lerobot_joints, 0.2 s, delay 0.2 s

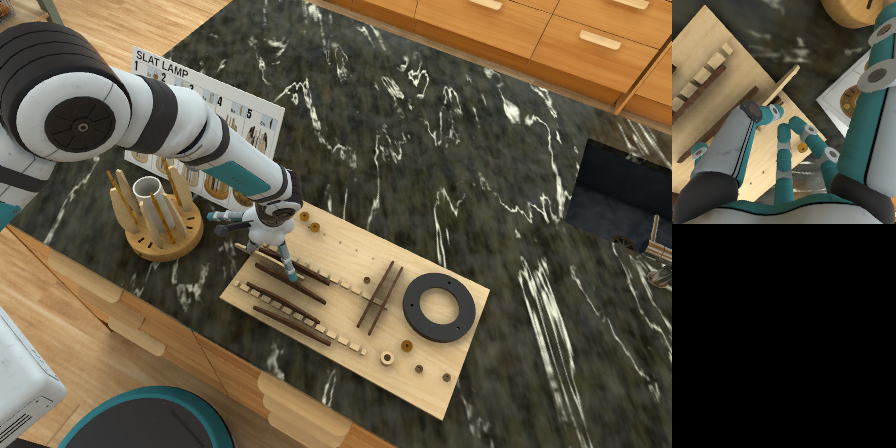R joints 10 52 98 32 36 -46, 597 -13 88, 2 31 -95, 98 16 8, 13, tips 0 -14 147, 113 -36 129, 8 12 147, -9 12 147, -110 -35 132. Torso joints 913. Base. Camera 268 -444 954, 45 32 -83, 66 -75 7
{"j1.pos": 9.7, "j2.pos": 51.6, "j3.pos": 98.4, "j4.pos": 31.5, "j5.pos": 35.8, "j6.pos": -46.3, "grip.pos": 8, "thumb_x.pos": 0.0, "thumb_y.pos": -14.5, "thumb_z.pos": 147.0, "index_x.pos": 112.5, "index_y.pos": -36.5, "index_z.pos": 129.2, "middle_x.pos": 8.2, "middle_y.pos": 11.7, "middle_z.pos": 147.1, "ring_x.pos": -8.5, "ring_y.pos": 11.8, "ring_z.pos": 147.1, "little_x.pos": -109.6, "little_y.pos": -35.4, "little_z.pos": 132.2, "t1.pos": 913.3, "forward.pos": 0.0, "left.pos": 0.0, "turn_left.pos": 0.0}

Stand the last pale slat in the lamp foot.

{"j1.pos": 1.8, "j2.pos": 51.5, "j3.pos": 101.5, "j4.pos": 12.4, "j5.pos": 28.4, "j6.pos": -22.3, "grip.pos": 8, "thumb_x.pos": 0.0, "thumb_y.pos": -14.1, "thumb_z.pos": 147.1, "index_x.pos": 112.6, "index_y.pos": -36.4, "index_z.pos": 129.1, "middle_x.pos": 8.2, "middle_y.pos": 11.8, "middle_z.pos": 147.0, "ring_x.pos": -8.6, "ring_y.pos": 11.8, "ring_z.pos": 147.0, "little_x.pos": -113.1, "little_y.pos": -36.5, "little_z.pos": 128.7, "t1.pos": 913.4, "forward.pos": -0.1, "left.pos": 0.1, "turn_left.pos": 0.0}
